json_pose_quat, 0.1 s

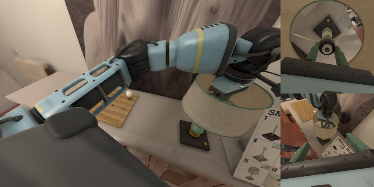R 406 -277 467, 36 75 -56, 93 -22 31, 110. L 507 -41 238, 0 0 -100, -83 56 0, 45. Base. Head 35 41. Camera 149 49 505, 62 44 -65, 58 -82 0
{"right": {"position": [0.406, -0.277, 0.467], "rotation": [0.170, -0.644, -0.603, -0.439], "gripper": 0.110}, "left": {"position": [0.507, -0.041, 0.238], "rotation": [0.000, -0.471, 0.882, 0.001], "gripper": 0.045}, "base": [0.000, 0.000, 0.000], "head": [0.618, 0.711]}

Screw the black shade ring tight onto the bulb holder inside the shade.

{"left": {"position": [0.509, -0.040, 0.238], "rotation": [0.005, -0.259, 0.966, -0.003], "gripper": 0.035}}
